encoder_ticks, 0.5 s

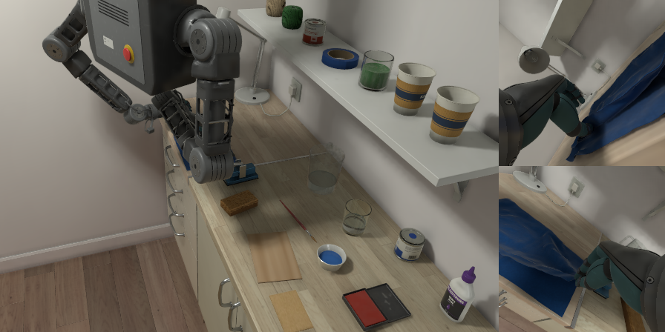R joints -9 12 -75 114 -45 -99 86, 200 26 100, 3 -2 -100, 95 -32 4, 0, tips 14 40 125, 22 49 125, 3 48 126, -12 47 122. L joints -27 50 -40 98 -105 -50 129, 337 295 41, 72 7 -69, -68 28 -68, 47, tips 15 -16 124, 21 -78 125, 4 -78 125, -13 -78 122. Torso joints 582. Base. Camera -646 -1049 958, 59 57 -57, 72 -69 6
1943,2190,1198,3341,1531,918,3025,0,14,40,125,22,49,125,3,48,126,-12,47,122,1745,2619,1589,3163,856,1479,3511,47,15,-16,124,21,-78,125,4,-78,125,-13,-78,122,582,0,0,2048

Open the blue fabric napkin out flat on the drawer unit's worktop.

1943,2189,1198,3341,1531,918,3025,0,16,51,121,21,43,123,4,44,124,-12,47,122,1768,2640,1595,3138,857,1492,3552,47,15,-17,124,21,-78,125,4,-78,125,-13,-78,122,582,0,0,2048
